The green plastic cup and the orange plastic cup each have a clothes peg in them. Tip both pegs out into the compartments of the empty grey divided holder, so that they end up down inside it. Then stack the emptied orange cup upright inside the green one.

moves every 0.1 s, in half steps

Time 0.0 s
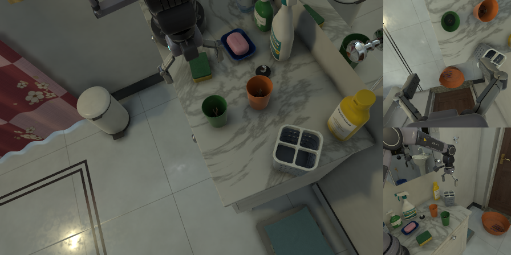C566 R479611325500600501593500536092

hold
R498512500506504500500
R496530499517512498500
R492554498530522497500
R489578495540530496500
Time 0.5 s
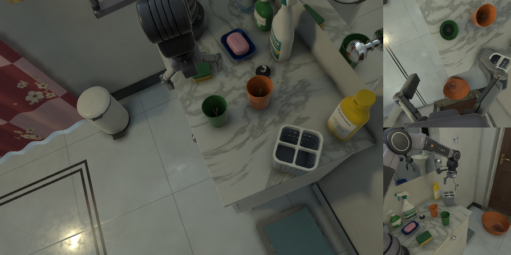C566 R478620324502598517597493524092

R486594492545536495500
R484602492547536495500
R484604492547536495500
R484602492547536495500
R487596495547536495500
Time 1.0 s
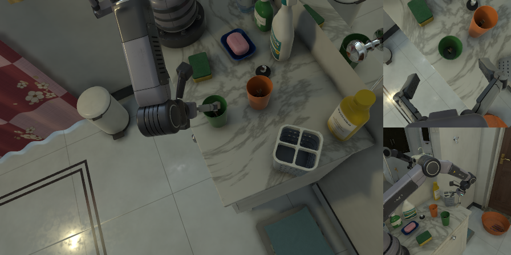C566 R473647322519581555598487484092

R490590499547536495500
R493580502547536495500
R499570506547536495500
R502552509540530496500
R504532509530522495500
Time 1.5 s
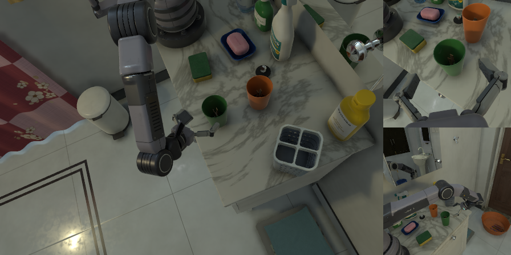C566 R473666324542553574587498451092

R504516507519514499500
hold
hold
R501502502
R512518518
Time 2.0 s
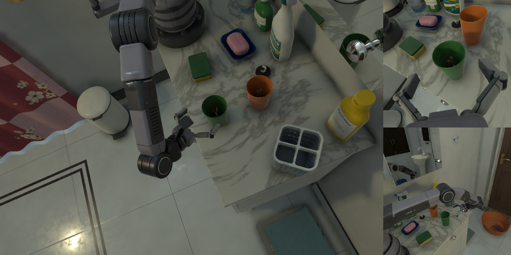C566 R474668325546549574585500448092

R524536535
R533550548
R534554552
R526542542
R516526525500502500467
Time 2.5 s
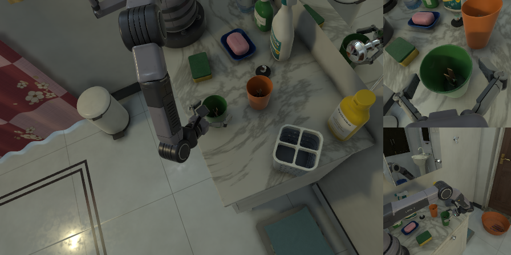C566 R481680337546548575585500447092

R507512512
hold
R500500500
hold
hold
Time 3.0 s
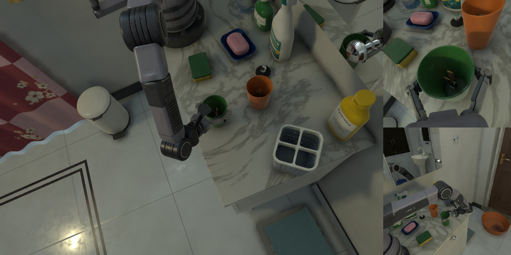C566 R482681338546548574585500447071

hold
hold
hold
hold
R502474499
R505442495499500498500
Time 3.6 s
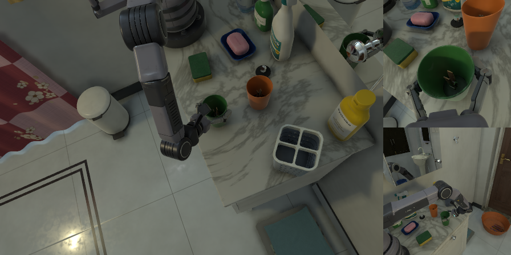C566 R482678338546548574585500447070

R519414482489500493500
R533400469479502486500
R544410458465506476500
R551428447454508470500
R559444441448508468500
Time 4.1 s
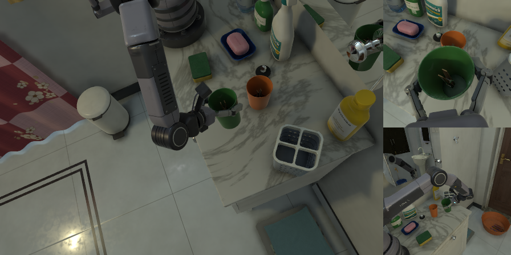C566 R492655328558557559581473448072

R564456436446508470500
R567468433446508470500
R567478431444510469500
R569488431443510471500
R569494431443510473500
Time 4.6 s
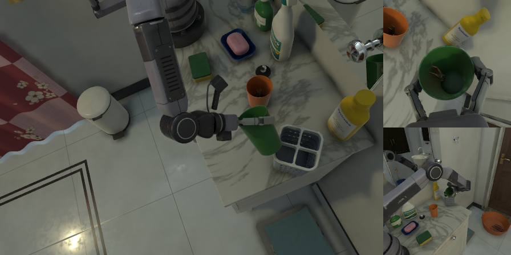C566 R508648312576559526565432465072

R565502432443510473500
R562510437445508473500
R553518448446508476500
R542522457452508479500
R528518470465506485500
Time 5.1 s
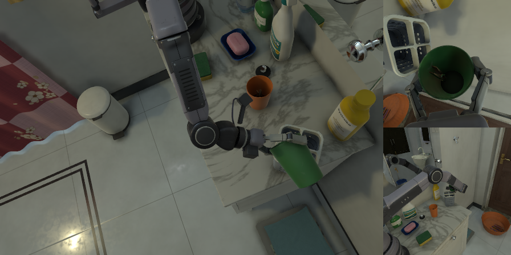C566 R525650294590542489543410506071

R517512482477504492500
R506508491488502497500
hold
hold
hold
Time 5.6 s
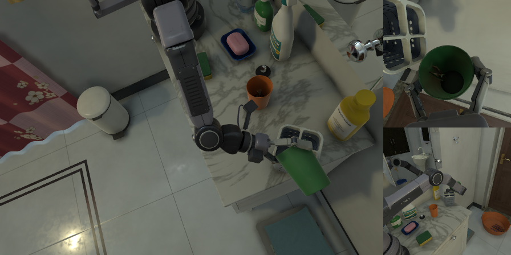C566 R528652292591537484539409516071

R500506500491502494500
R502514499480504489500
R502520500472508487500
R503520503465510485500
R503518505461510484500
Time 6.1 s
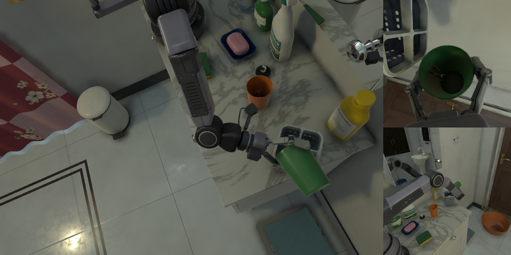C566 R528655292593523473532411532071

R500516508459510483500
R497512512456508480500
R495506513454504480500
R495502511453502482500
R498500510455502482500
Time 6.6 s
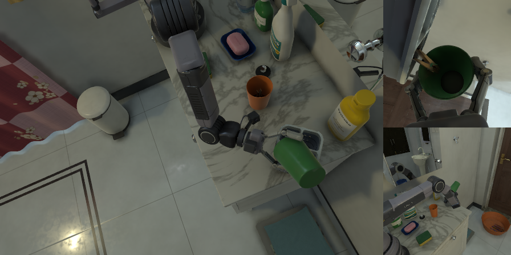C566 R527658295593493463520427565071

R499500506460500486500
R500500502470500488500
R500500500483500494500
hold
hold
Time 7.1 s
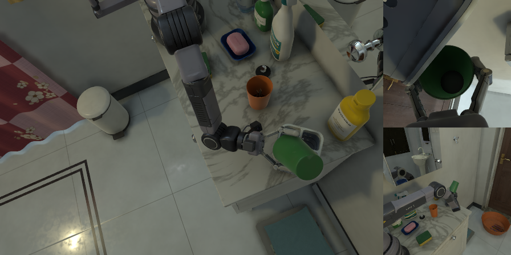C566 R527658295591477467515442580071

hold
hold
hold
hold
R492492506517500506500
